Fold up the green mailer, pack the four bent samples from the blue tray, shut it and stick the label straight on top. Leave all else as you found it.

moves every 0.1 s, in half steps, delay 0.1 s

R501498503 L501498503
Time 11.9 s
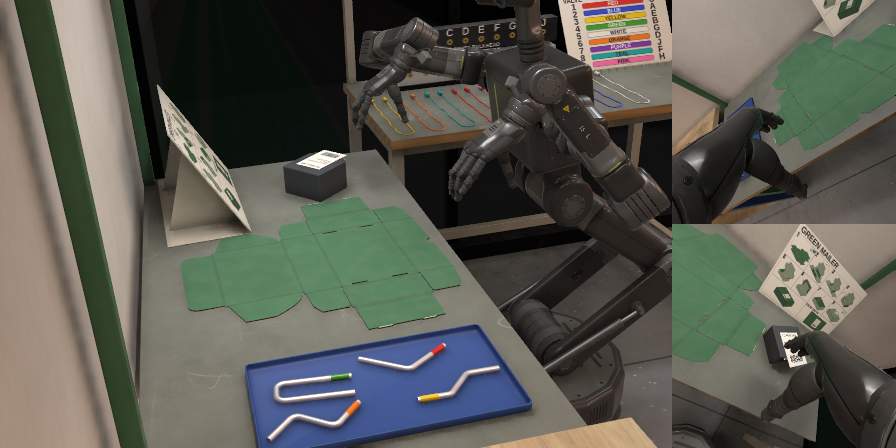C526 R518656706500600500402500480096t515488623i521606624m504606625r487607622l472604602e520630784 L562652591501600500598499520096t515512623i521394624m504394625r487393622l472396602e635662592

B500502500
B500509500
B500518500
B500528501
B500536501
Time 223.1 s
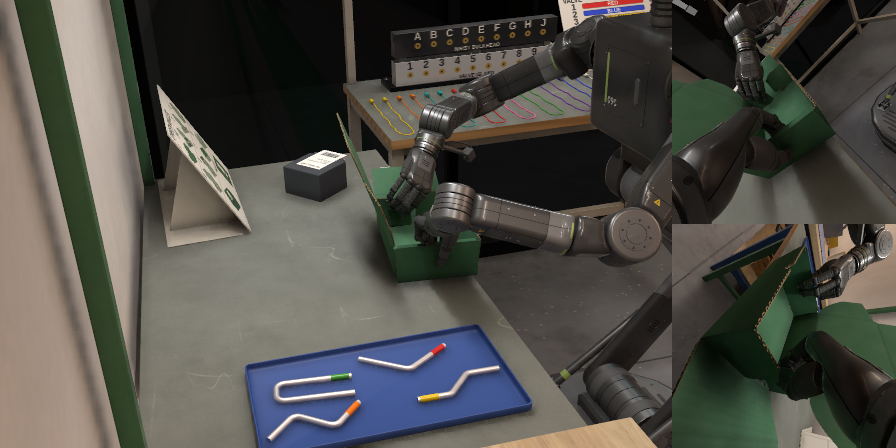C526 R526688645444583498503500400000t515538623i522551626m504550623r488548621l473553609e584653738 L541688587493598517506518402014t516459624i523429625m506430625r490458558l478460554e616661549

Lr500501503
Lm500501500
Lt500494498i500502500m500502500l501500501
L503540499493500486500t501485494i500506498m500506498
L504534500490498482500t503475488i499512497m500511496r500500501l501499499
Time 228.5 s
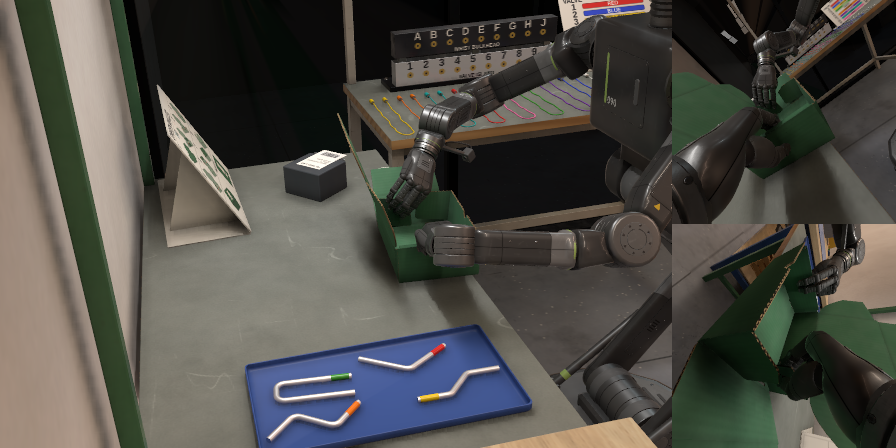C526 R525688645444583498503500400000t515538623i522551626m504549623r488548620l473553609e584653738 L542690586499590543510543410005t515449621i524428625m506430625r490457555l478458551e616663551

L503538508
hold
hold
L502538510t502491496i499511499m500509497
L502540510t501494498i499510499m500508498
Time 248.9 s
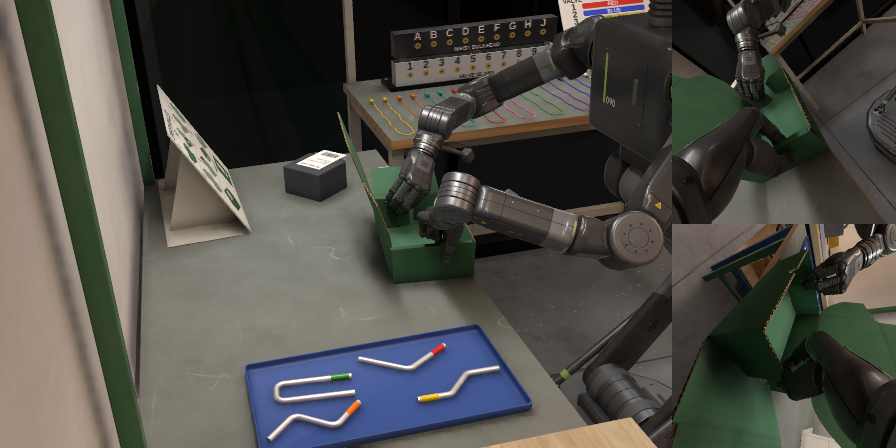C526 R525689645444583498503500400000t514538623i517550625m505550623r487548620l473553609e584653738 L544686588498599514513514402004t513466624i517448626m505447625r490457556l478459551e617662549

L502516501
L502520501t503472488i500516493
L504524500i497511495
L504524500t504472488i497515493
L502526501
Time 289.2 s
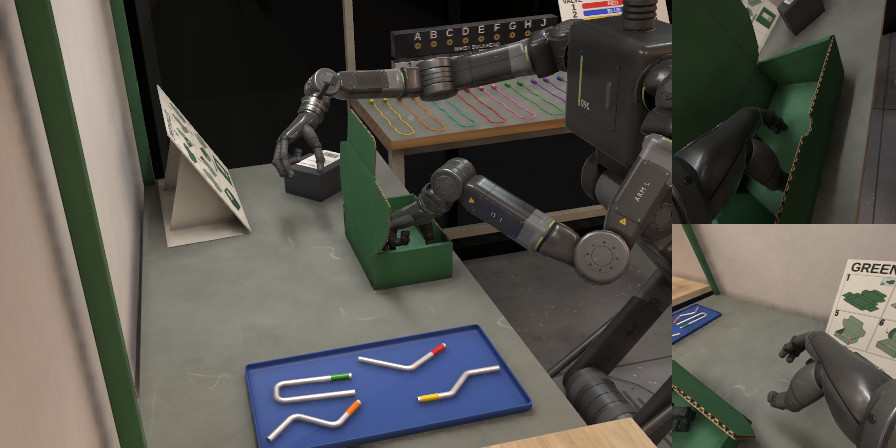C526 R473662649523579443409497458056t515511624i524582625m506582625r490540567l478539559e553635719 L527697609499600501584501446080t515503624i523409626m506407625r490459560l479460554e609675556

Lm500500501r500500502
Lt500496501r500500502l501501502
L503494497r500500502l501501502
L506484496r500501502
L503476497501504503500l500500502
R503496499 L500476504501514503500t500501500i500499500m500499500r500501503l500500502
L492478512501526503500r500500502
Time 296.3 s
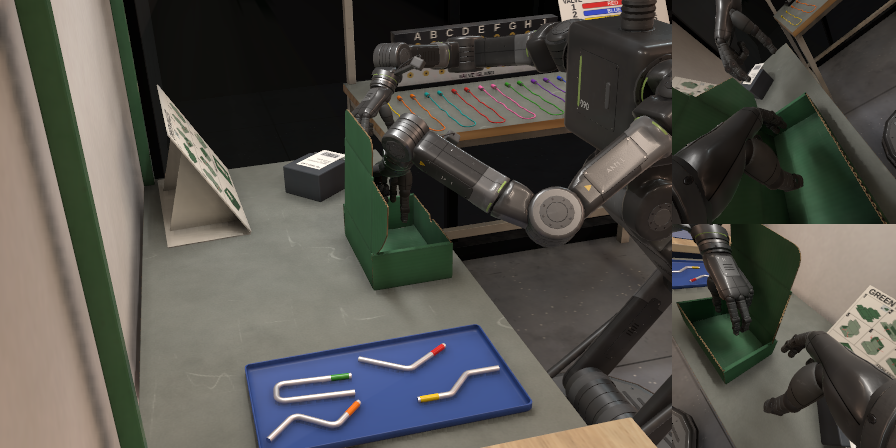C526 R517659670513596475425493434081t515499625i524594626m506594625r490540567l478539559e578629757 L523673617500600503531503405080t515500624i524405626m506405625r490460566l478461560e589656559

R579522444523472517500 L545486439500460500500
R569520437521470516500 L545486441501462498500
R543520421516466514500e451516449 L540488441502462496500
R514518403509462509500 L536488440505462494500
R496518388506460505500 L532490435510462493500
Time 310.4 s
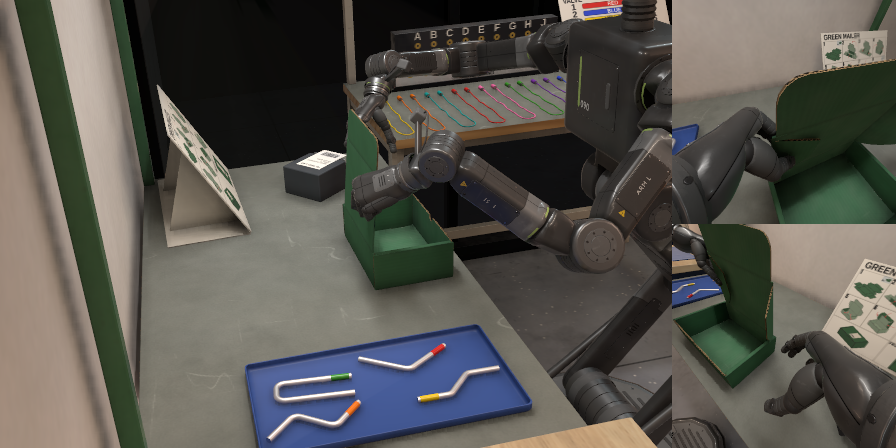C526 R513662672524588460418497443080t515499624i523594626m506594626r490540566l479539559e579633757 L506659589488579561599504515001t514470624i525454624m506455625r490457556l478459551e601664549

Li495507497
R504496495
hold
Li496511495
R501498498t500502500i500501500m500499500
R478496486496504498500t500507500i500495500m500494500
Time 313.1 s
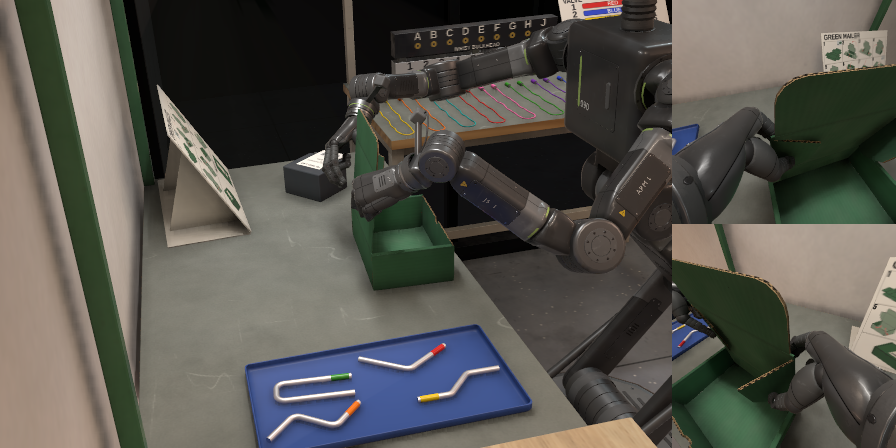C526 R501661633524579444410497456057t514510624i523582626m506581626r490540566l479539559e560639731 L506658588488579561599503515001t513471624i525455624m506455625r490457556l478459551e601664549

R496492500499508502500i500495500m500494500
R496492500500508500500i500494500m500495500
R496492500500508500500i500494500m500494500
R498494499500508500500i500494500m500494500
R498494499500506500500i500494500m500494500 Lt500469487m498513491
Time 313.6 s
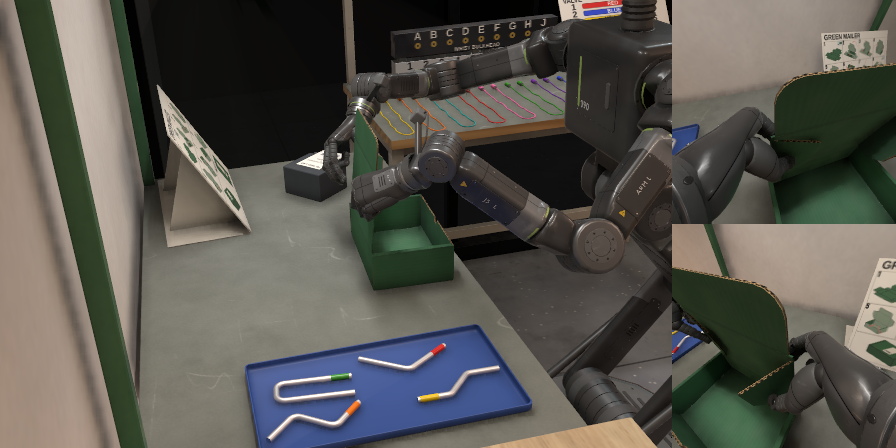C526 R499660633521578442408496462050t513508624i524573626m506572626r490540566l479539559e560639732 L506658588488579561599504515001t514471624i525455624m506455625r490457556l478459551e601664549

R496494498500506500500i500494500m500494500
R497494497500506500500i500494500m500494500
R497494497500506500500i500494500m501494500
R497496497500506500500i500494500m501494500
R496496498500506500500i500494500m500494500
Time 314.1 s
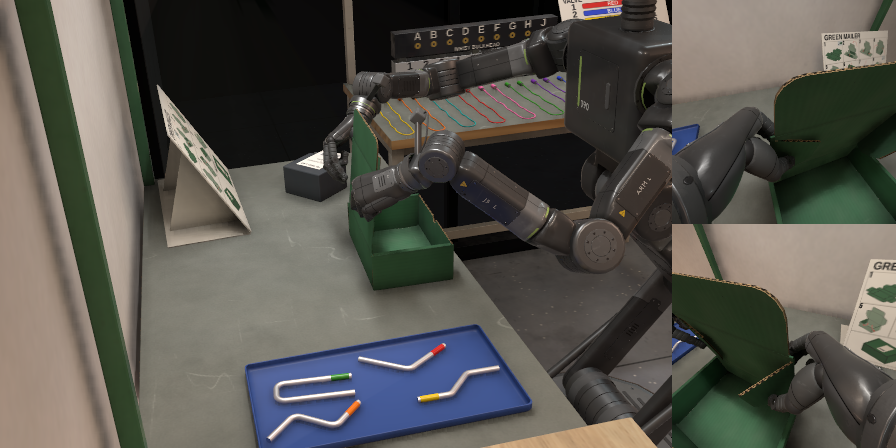C526 R498659633518579441406496466041t512507624i524563626m506562626r490540566l479539559e560639731 L506658588488579561599504515001t514470624i525455624m506454625r490457556l478459551e601664549

R496496498500506500500i500494500m500494500 Li495508496m498514491
R497496497i500493499m500494499
R499496497i500493499m500494499
R501496498500502500500t503507500i499498499m500499499 Lt500470488i496511495
Rt503516499i499497498m499497498r500501498l500500499
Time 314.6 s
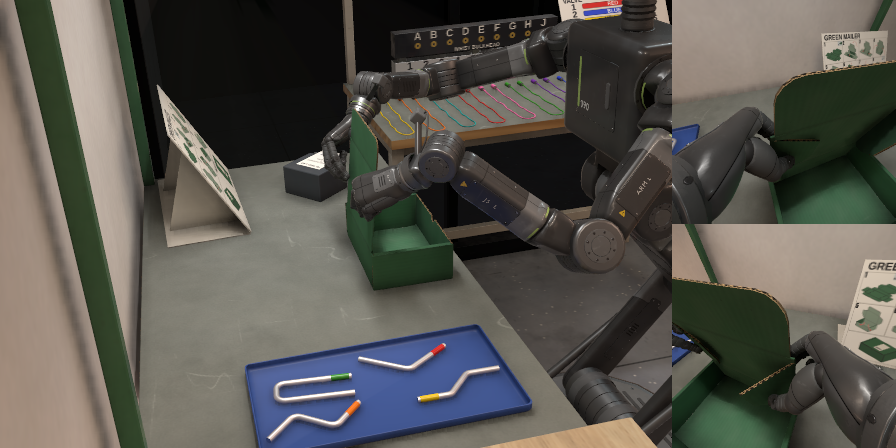C526 R497659633516578440405496470031t512508624i524553625m507553625r490540566l479539559e560639731 L506658588488579561599504515001t514470624i523454624m506454625r490457556l478459551e601664549

Rt504527497i498493497m499493496r500500497l500500497 Li497513494
Rt505534492i497487494m499487492r500500497l501500497 Li498514493
Rt502521496i497490495m499490494r500500497
Rt500512497i497488497m500489496r500500497l501501498 Li497512494
R501498503t499510498r500500497l500500498 Li496510495
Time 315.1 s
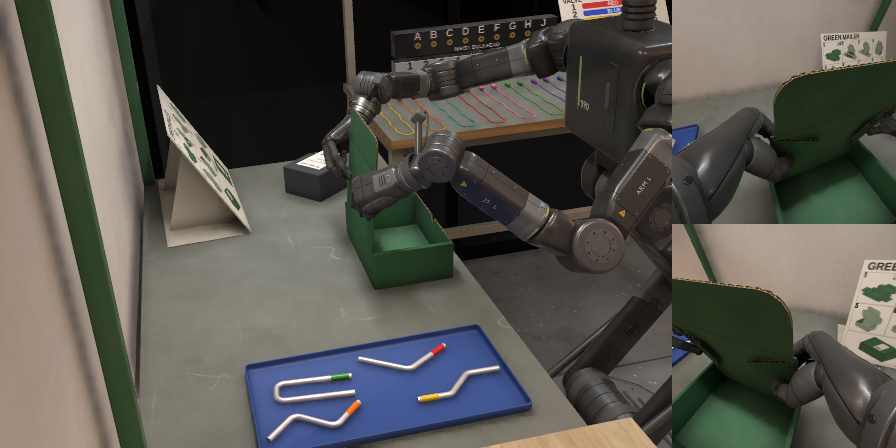C526 R497659632516578440405496470003t516529622i522547622m504546621r490540563l479539556e560639731 L506658588488578561599504515001t514470624i523454624m506454625r490457556l478459551e601664549

Rt499513497i498489496m500489497r500500497l500500498
Rt499518495i499490495m499492497r500500497l500500498 Li495509496
Rt499520494i498492496l500501498
Rt499521494i498494497m499494497r500501498l500501498
Li496512494
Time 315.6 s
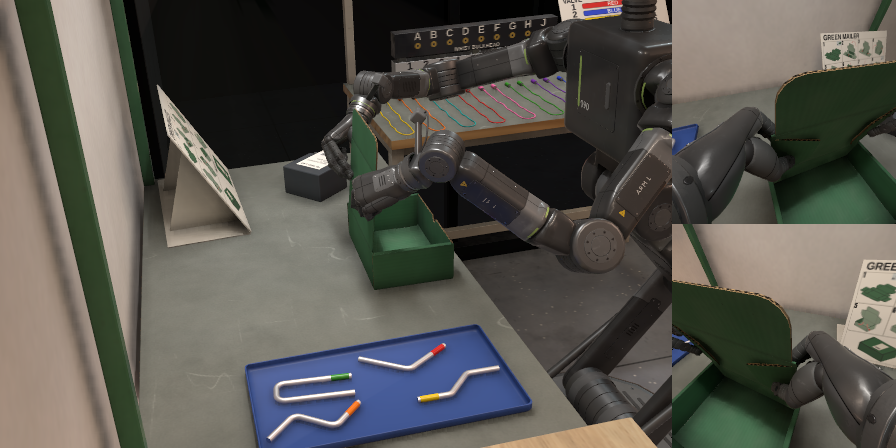C526 R497659633516578440405496470002t515526624i522543623m506542623r490540558l479540553e560639731 L506658589488578561599504515001t514470624i522454624m507454625r490457556l478459551e601664550

hold
Rt498523493m499493495r499501499l500501499
Rt499527491i496492496m499491494 Li496510496
Rt499530489i495491495m498490493r499501499
Rt498525492m499491494r500502499
Rt498519494m499493495
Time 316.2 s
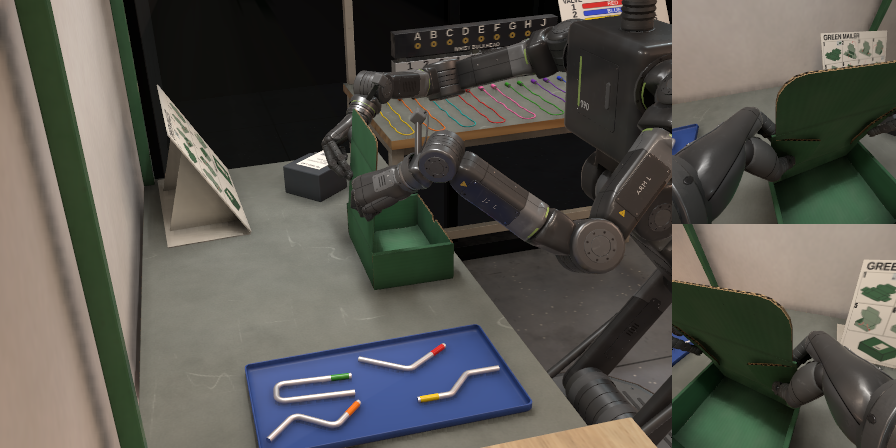C526 R497659633516578440405496470001t514527624i520544623m505543623r490542556l478542551e560639731 L506659589488579561599504515001t514470624i525455624m506454625r490457556l478459551e601664550

Ri498493497m499493496
Rt497521494i498493497 Lt499480494i496505498m498509495
Rt497522493i498491496 L504498495499502502500t500495499i499501500m500502499
Rt497520494i499492496 L507498494t500501500i501499500m500499500
Rt497521493i498494497m499492495 L510498493500504500500t500501500i501499501
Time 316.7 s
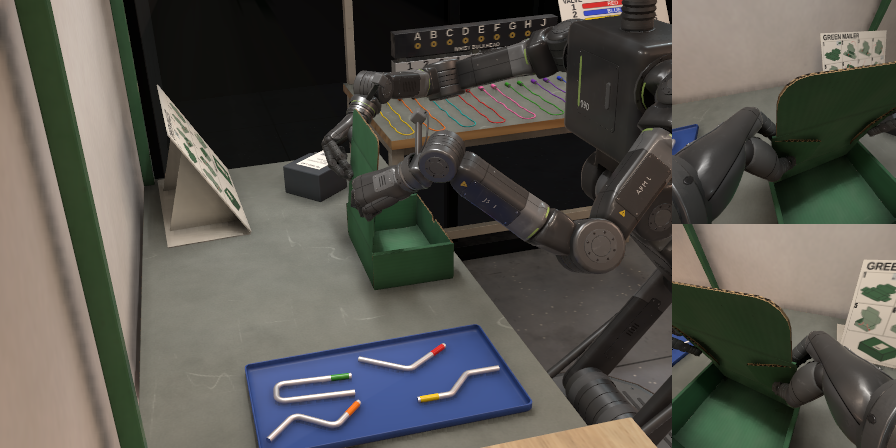C526 R497659633516578440405496470002t514526624i523543623m505543624r490543556l478542551e560639731 L507659588488579561599504514003t515472624i524454624m507454625r490457556l478459551e601664549

Rt497524492i497493497m499491494 L510496492500504500500t499501500i501498501m500498500
Rt498527490m499490493 L509496491500504500500t499501499i500498500m500498499
Rt498529489i496491496m498489493 L509494489499504502500t499503499i501493500m499491499r500501502l500501501
Ri496493496 L513490477499506502500t500507499i499479499m500482499r500502505l501503503
Ri496491495 L517486464498508504500t501513499i497476498m499481499r500501504l501502505
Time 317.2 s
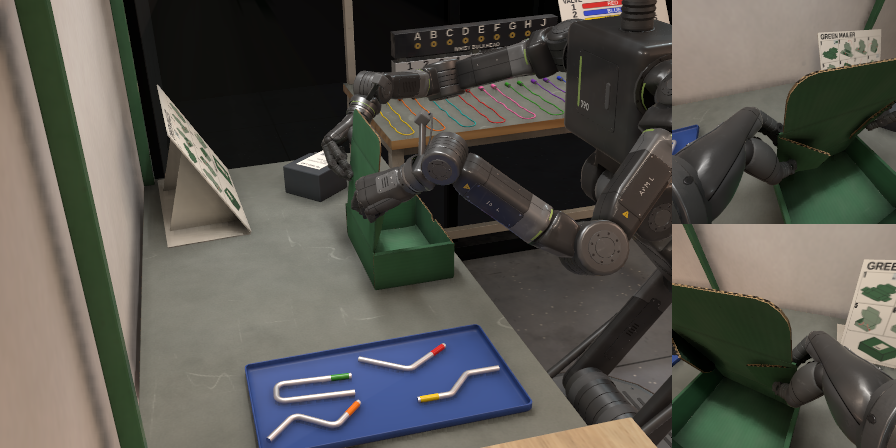C526 R497659633515578440405496471001t513527624i521543623m506543624r490543556l478542551e560639731 L508658586490579561599504511016t514478624i527447625m507446624r490458557l478459552e602664548

Rt497519494i499491496m499493496 L520484452498508504500t501515500i499478499m499481501r501503504
Rt496519494i499492496 L522482446497508503500t500515500i498482500m499481501r500502504l500500502
Rt496522493i497495498m499492495 L524482447495510502500t500508501i499489502m500486501l500499503
Rt497526491m499490494 L530482450492512503500t500502500r500500502
Rt498529489i496493496m499489492 L550486459483516503500t500497500r500500502l500500502
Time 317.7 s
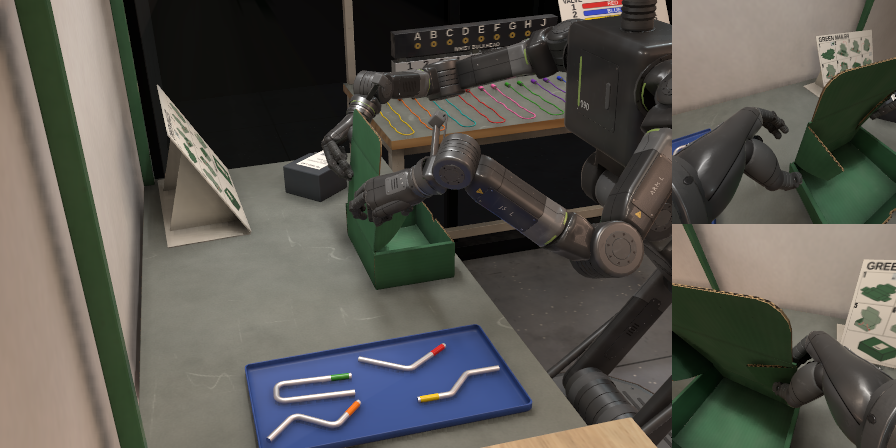C526 R497659633516578440405496471002t513527624i523544623m505543624r490543556l478542551e560638731 L513655574492580559600507504065t515496624i524416625m506417625r490460564l478461557e606662541

Rt497524491i497492496m499490493 L569490465472518503500t500496500l500500501
Rt496519494i499493497m499492495 L579492472466520502500t500496500r500499501
Ri499492496 L581492473466520502500r500499501l501500501
L581492473467520500500
Rt496522493i498494498 L581492473467522500500
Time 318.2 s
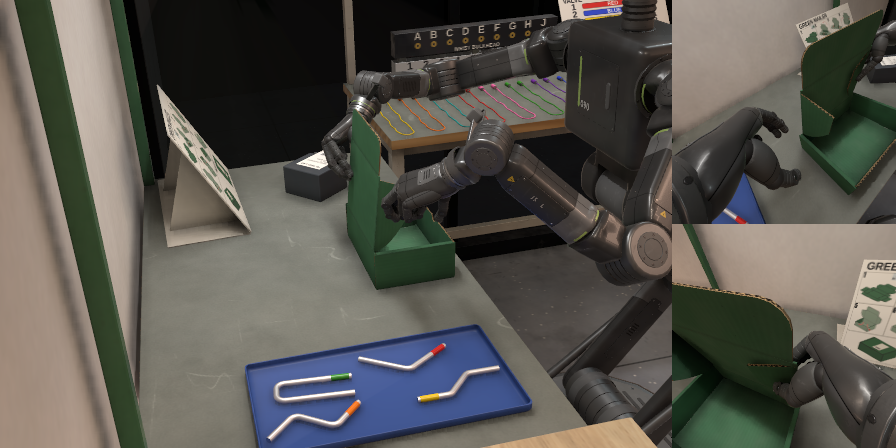C526 R497659633516578440405496470002t512527624i522544623m506543624r490543556l478542551e560639731 L530653565498592539599508487061t515491624i523415626m506416625r490460566l479460559e614659531

Rt497525491i498492496m498490494 L582494474467522500500
Rt498528489i497490495m498488492 L572494478471520500500
Rt498529489i497492496 L545496488482512501500
Ri497491495m498489493
Ri498490495 L502498501
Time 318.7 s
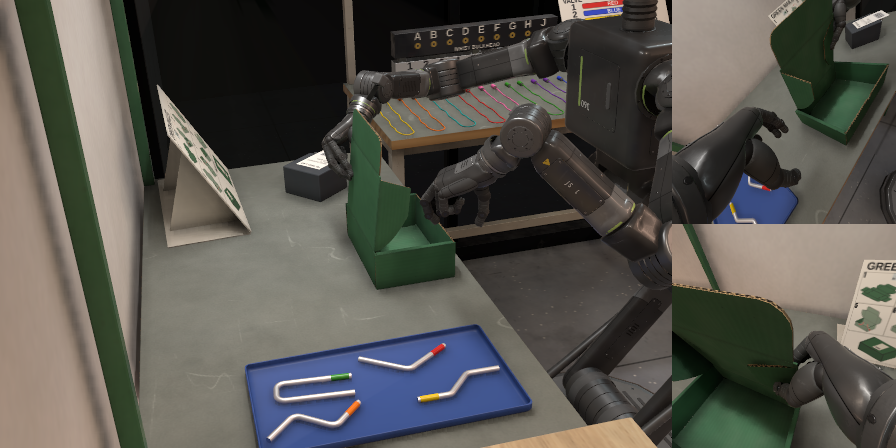C526 R497659632516578440405496471001t512527624i520543623m506543623r490543556l478542551e560638731 L546653559501598518596504471061t515491624i523416626m506416625r490460566l479461559e624655522

hold
Ri497493497
hold
Rt498519494i498495497m499492495 L504498502
R503498503500496500500t499504499i499498499m500498499
R505498509t500499500i499500500m500501500
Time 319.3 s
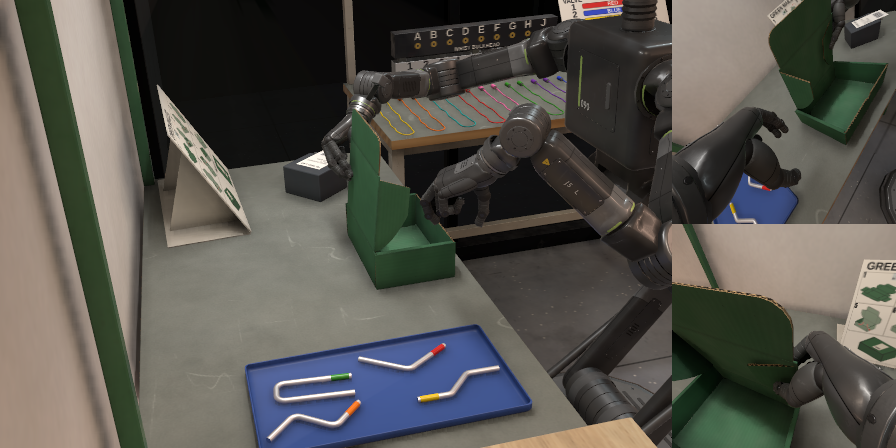C526 R497659633516578440405496471001t512527624i523544623m506543624r490543556l478542551e560638731 L545652559501598518596504471061t515491624i523415626m506416625r490460566l479461559e624655522

R504496511500494500500t499499500i500501501m500501500
R504496511499494502500t499499500i500501501m500502500
R504496511499494502500t499499499i500502500m500502499
R502496514500494500500t500497499i500509500m500510500r500499502l500499501
R500490529501492503500t502493500i500523499m501520501r500497503l501497503
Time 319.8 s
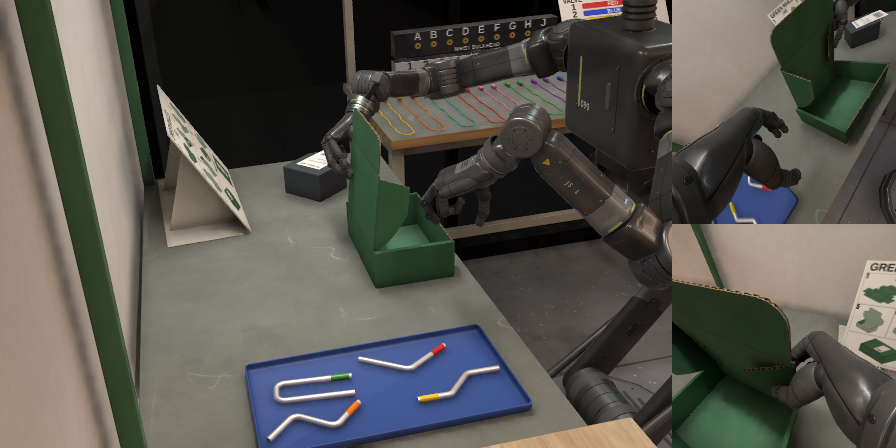C526 R497659635518579441406496466010t512522624i524547624m506547624r490543556l478542551e560638732 L546652559501598518596504471061t515491624i523416626m506416625r490460566l479461559e624655522

R498484543503492503500t503488500i500530498m500520501r500499505l501498505
R495482555502492505500t503484500i499529499m500518501r500499503
R495482559502490505500t501486500i500518501m500520500r500500502l500500502
R498484563504490506500t500493500i500507502r500500502l500501503
R509484561508488506500t500500501r500500502l500500504
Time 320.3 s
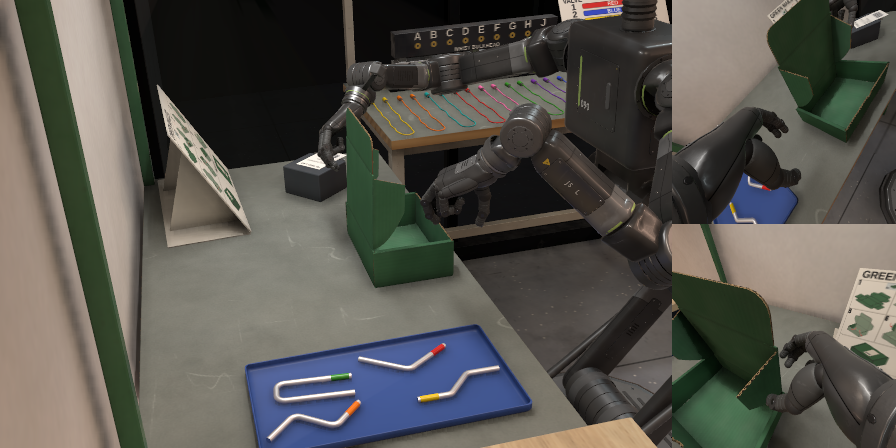C526 R496656645519580443409494460060t515504624i523583624m506575625r490541561l479539556e563637737 L546652559501598518596504471061t515491624i523415626m506416625r490460566l479461559e624655522

R532488561517486510500t500504500m500503500r500500502l500500502e524476544
R552492564526482514500t500505500r500500502l500500501e532470554
R562494566531480519500t500505500r500500502l501500501
R562494566531480519500r500500502
R563494564530480516500
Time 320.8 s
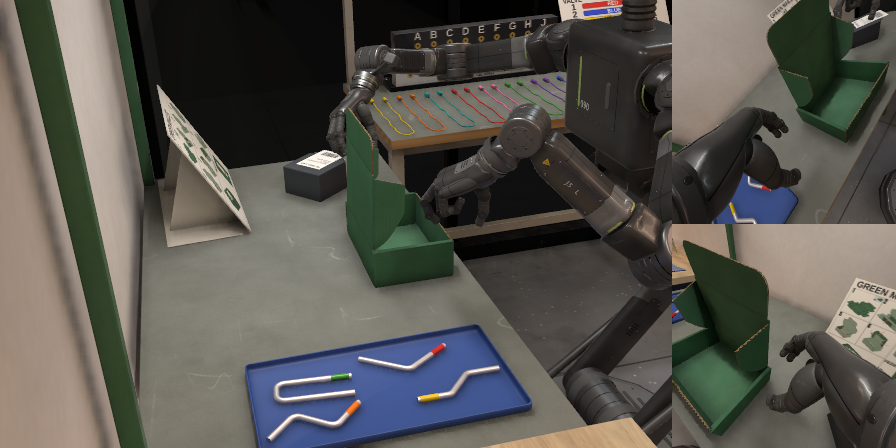C526 R504654661517590459415492448062t515507624i523584625m507584625r490541564l478539559e569631748 L546653559501598518596504471061t515491624i523416626m506416625r490460566l479461559e624655522

R562494566530482516500r500499501
R564492567528486515500
R565492574525492512500
R570490583520500509500
R570488587516508507500
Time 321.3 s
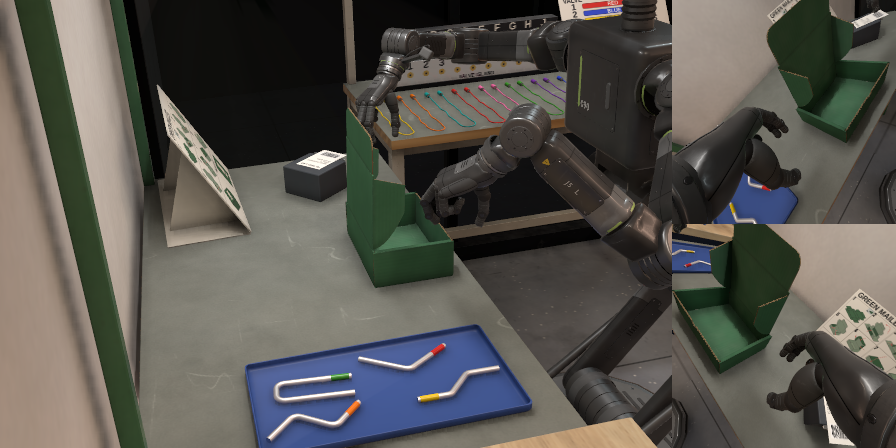C526 R519653678508598484424496436060t515509624i523584625m507584625r490540566l479539560e582624761 L545652559501598518596504471061t515491624i523415626m506416625r490460566l479461559e624655522

R571486590515512507500
R569486589514514504500
R569486589514514504500
R563490579514512504500
R540492547
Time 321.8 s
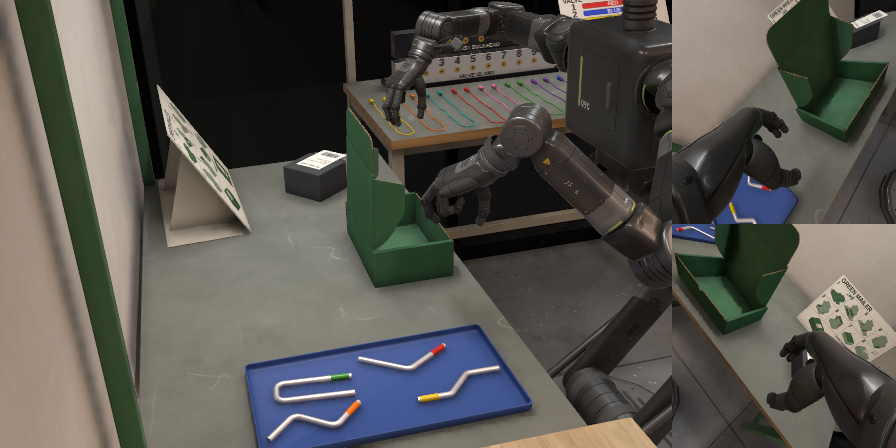C526 R536651701501600496418499443060t515509624i523584625m507584625r490540566l479539560e607611774 L546652560501598518596504471061t515491624i523416626m506416625r490460566l479461559e624655522

hold
R500500500
hold
hold
Lt500501501i500498500m500502500
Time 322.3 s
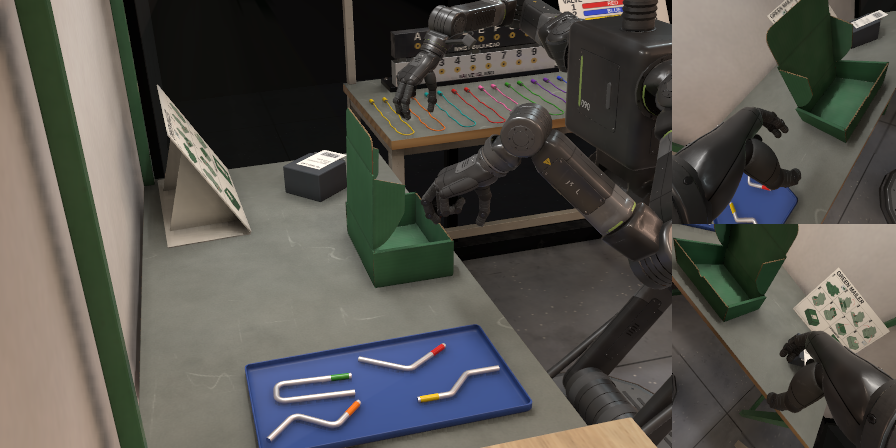C526 R541650707500600500416500445060t515509624i523584625m507584625r490540566l479539560e616606776 L546652559501598518596504471061t515491624i523416626m506416625r490460566l479461559e624655522

Lt500506501i498492501m499515494
Lt500514501i495486500m499534475
Lt500517499i494486499m500535458
Lt500514497i494488497m499521460
Lt500507498
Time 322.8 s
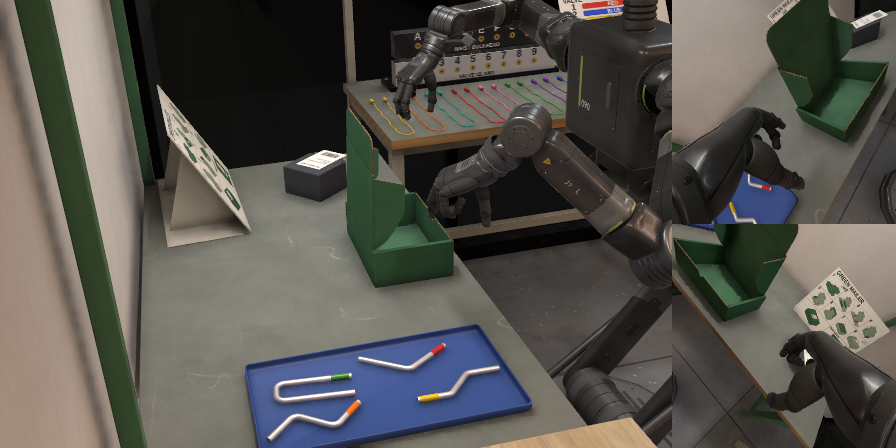C526 R541650707500600500416500445060t515509624i523584625m507584625r490540566l479539560e616606776 L546652559501598518596504471065t515505625i520402626m505450599r490460566l479461559e624655522

hold
Lm501501497
hold
B500501499
Lm500500499 B499507491
B498518479
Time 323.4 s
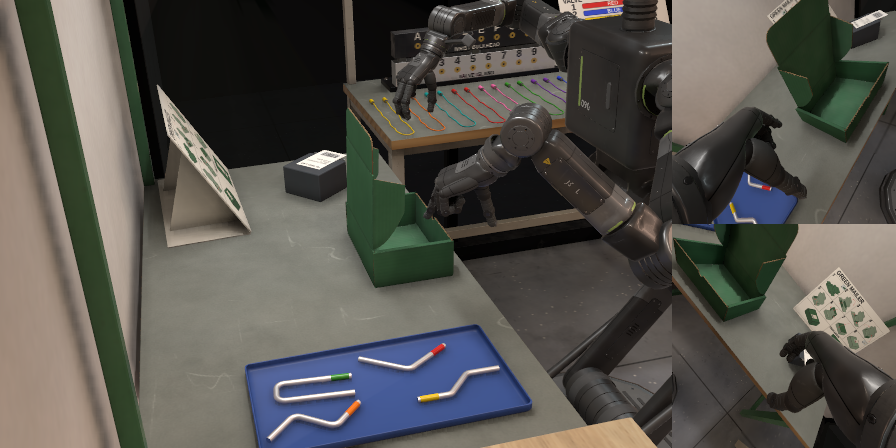C526 R541650707500600500416500445060t515509624i523584625m507584625r490540566l479539560e616606776 L546652560501598518596504471070t515512623i515398625m507457575r490460566l479461559e624655522

B497530465
B497541453
B496550442
B496558432
R499498497 B496562427
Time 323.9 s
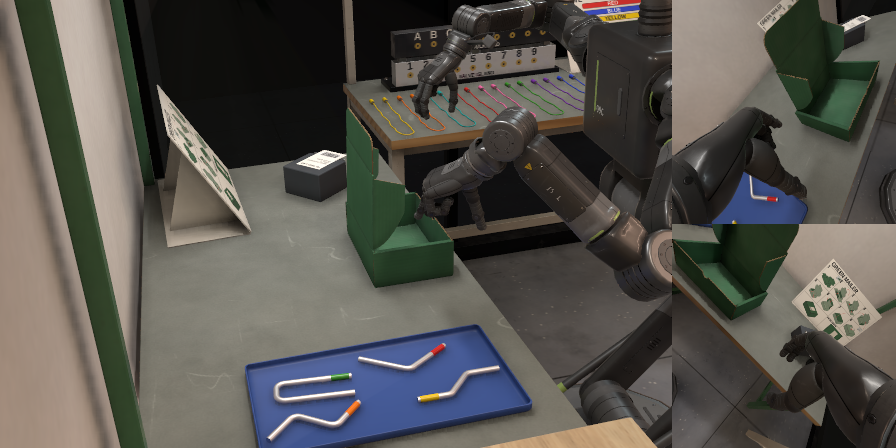C526 R555650704500600500410500457060t515509624i523584625m507584625r490540566l479539560e639607762 L540652558504598517591504458070t515512623i515398625m506457574r490460566l479461559e613655510

R497500501500502500500 B496565423
B496565423
B497566423
B497562427
B497556434
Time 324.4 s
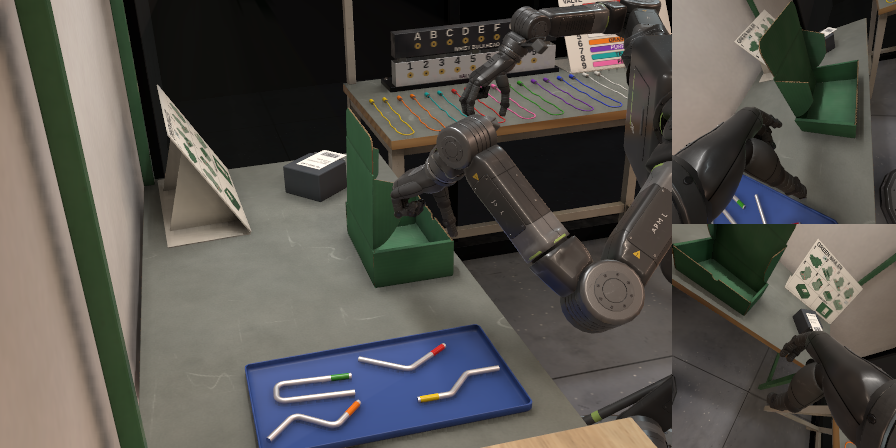C526 R583650693500600500401500484060t515509624i523584625m507584625r490540566l479539560e679606726 L529652557508598516576504435070t515512623i515398625m506457574r490460566l479461559e585655491

B496548443
B496540453
B497529465
B499517480
hold
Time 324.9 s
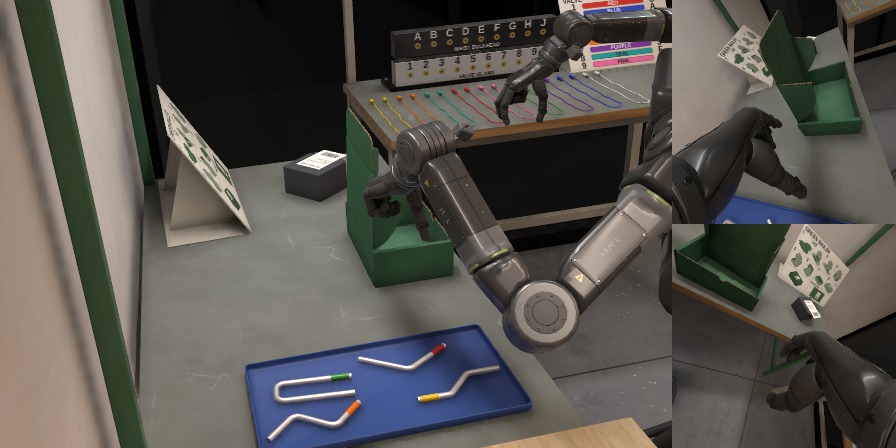C526 R600650681500600500400500504060t515509624i523584625m507584625r490540566l479539560e701606695 L520652557511598514562504422070t515512623i515398625m506457574r490460566l479461559e563655483

hold
hold
hold
hold
hold
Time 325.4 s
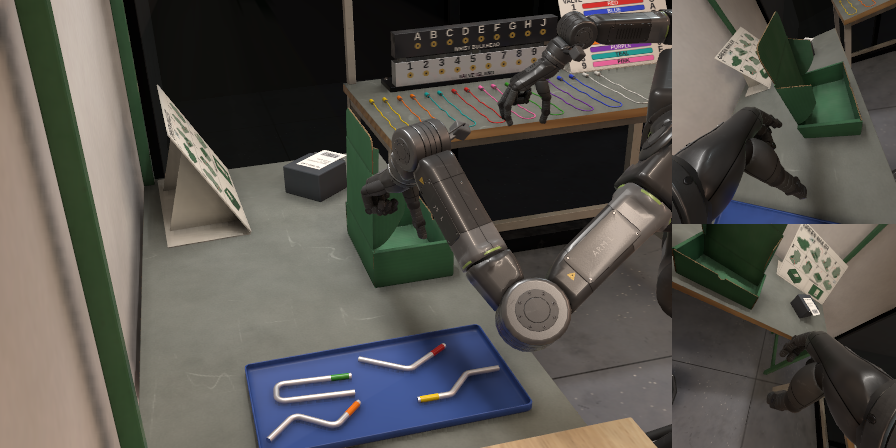C526 R601650681500600500400500505060t515509624i523584625m507584625r490540566l479539560e702606693 L519652559511598514561504421070t515512623i515398625m506457574r490460566l479461559e561655482

hold
hold
hold
hold
hold
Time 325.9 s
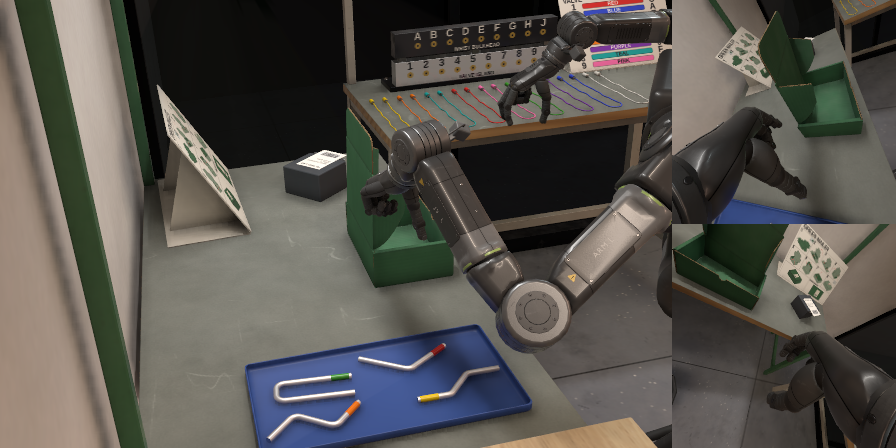C526 R601650681500600500400500505060t515509624i523584625m507584625r490540566l479539560e702606693 L519652558511598514561504421070t515512623i515398625m506457574r490460566l479461559e561655482

hold
hold
L483532479492506507500t500494501i499502500
L468564459485512513500t500488501i499508500
L457584445481516518500t500486500i500511500
L452576441484518517500t500488496
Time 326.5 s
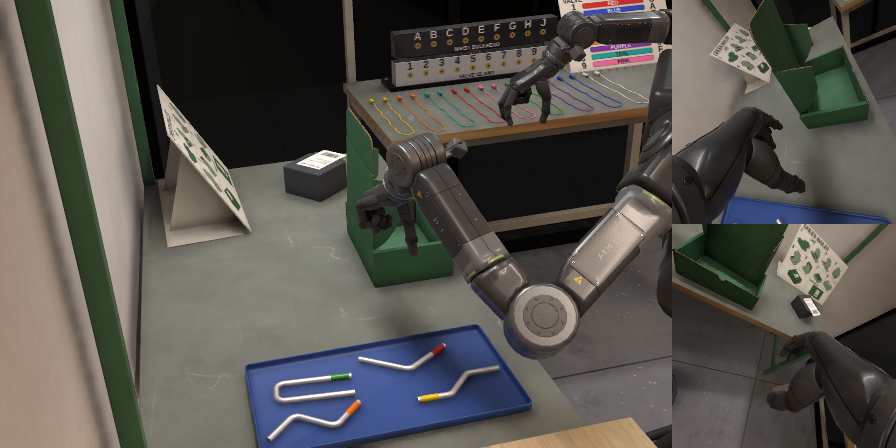C526 R601650681500600500400500505060t515509624i523584625m507584625r490540566l479539560e702606693 L515660553506600507557502418057t515503624i515405626m506457574r490460566l479461559e563656479

L444550430488522512500t500489490i500509490
L435520420495524506500t501488484i501512483
L430500413499526502500t501490486i501510484
L429498410500526500500t501489492i501509492
L430498413500526500500t501490497i501510498
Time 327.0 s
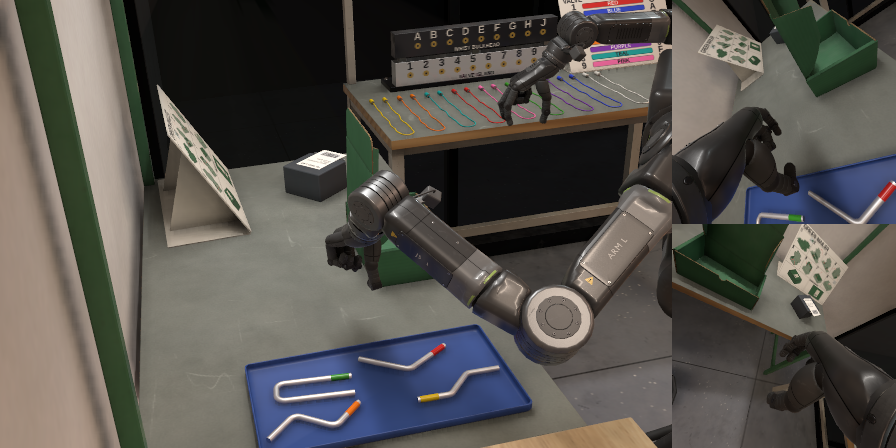C526 R601650681500600500400500505060t515509624i523584625m507584625r490540566l479539560e702606693 L500669534500600500539500408029t516484608i516423609m506457574r490460566l479461559e566653473

L430500413499526502500t501490500i501511500
L431508416499526502500t500497499i501503498m500500499r500500499l500500499
L432520418499524502500t499504500i500502500m499500500r500501500l500501500
L437538425497522501500t500503500i500502500r500500501
L445552433497520501500t500498500m500500501r500500501
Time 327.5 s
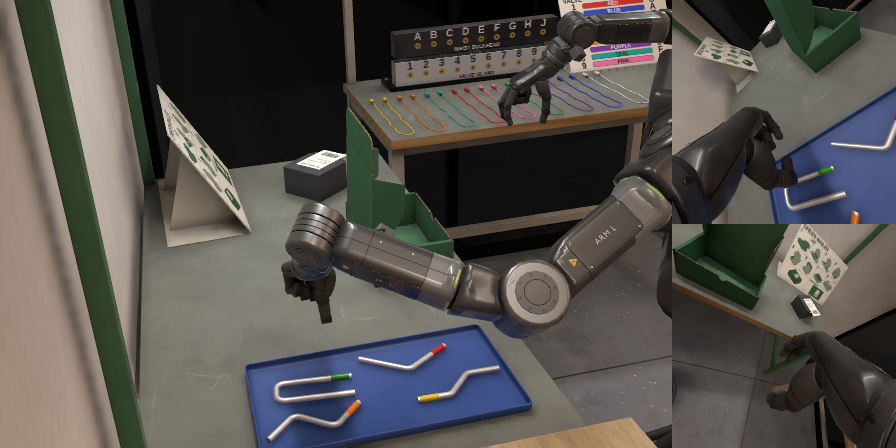C526 R601650680500600500400500505060t515509624i523584625m507584625r490540566l479539560e702606693 L483671514500600501519501402018t516477606i517432607m506457574r490460566l479461559e558644477

L467574456t501496500
L486590483499506502500t501495500
L499572497t501496498i501506498m500500499r500500498l500499499
L501534498t500500499i500501500m500499500r500500499l500499500
Lt500499500i500502500
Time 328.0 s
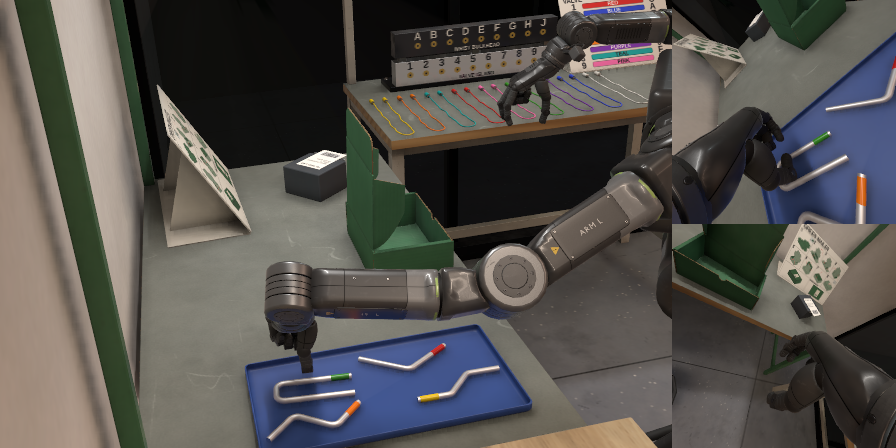C526 R601650681500600500400500505060t515509624i523584625m507584625r490540566l479539560e702606693 L478688506500600501511501401010t518471605i518437607m506457574r490460566l479461559e552642485

Lt500500501i500497501m500500501r500500501l500500501
hold
Li500498500
hold
L499498502
hold
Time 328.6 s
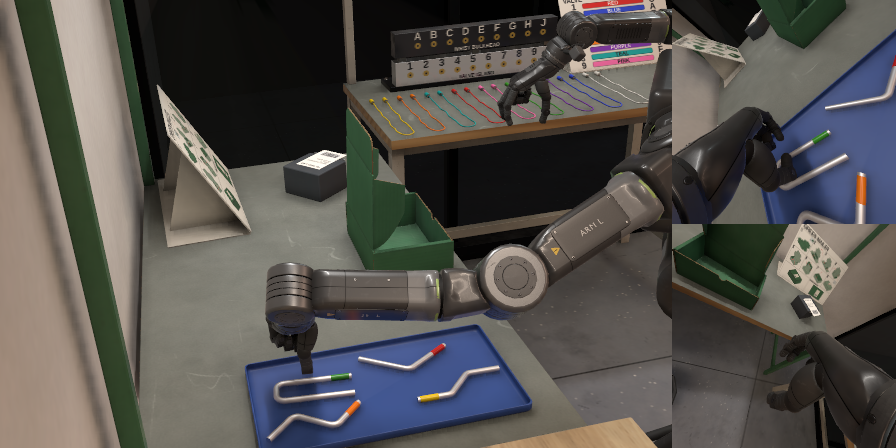C526 R601650681500600500400500505060t515509624i523584625m507584625r490540566l479539560e702606693 L478688506500600500511500401011t517471606i518434608m506457575r490460566l478461560e553642485

L499498502
hold
hold
L503520503498498499500
L504540506
L505548504
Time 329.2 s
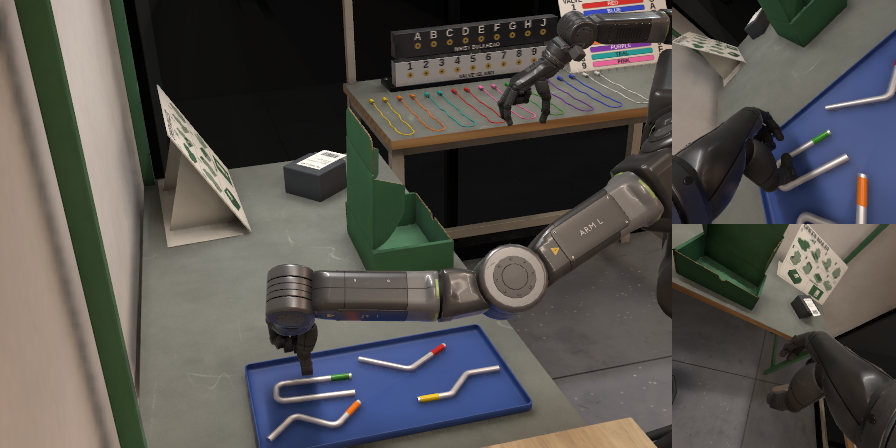C526 R601650681500600500400500505060t515509624i523584625m507584625r490540566l479539560e702606693 L478690507500600500512500401011t518471606i518434608m506457575r490460566l478461560e552642485

L504540502
L502534501
L502530501
L500520500
hold
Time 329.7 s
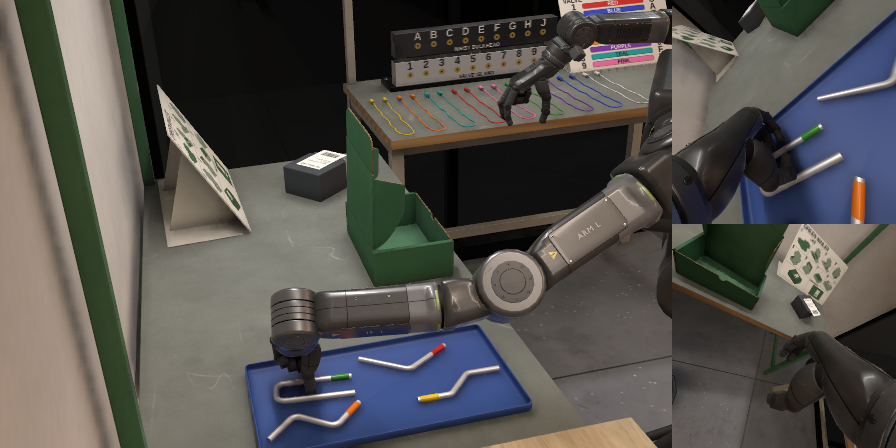C526 R601650681500600500400500505060t515509624i523584625m507584625r490540566l479539560e702606693 L478699507500600500512500401011t518471606i518434608m506457575r490460566l478461560e553645487

L501506498501498498500
L502506496
Lt500501501
hold
hold
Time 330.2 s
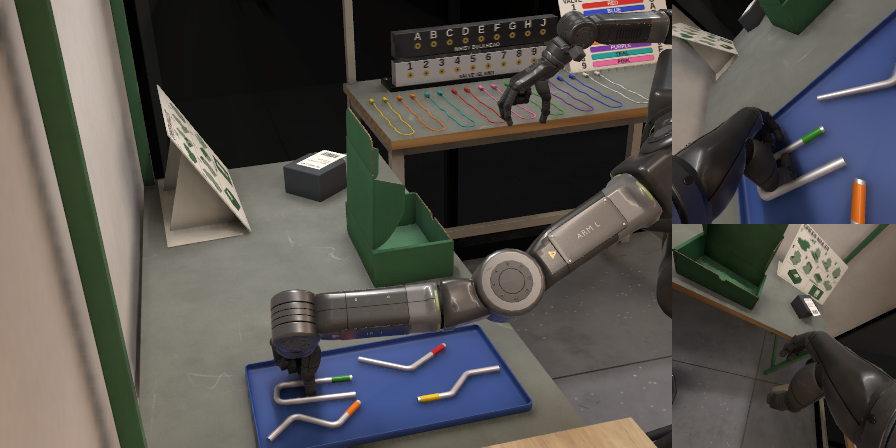C526 R601650681500600500400500505060t515509624i523584625m507584625r490540566l479539560e702606693 L478700507501600500513499401011t517471606i518434608m506457575r490460566l478461560e553645488

hold
Li500505500
hold
Li500505500
Li500505500
Li500505500
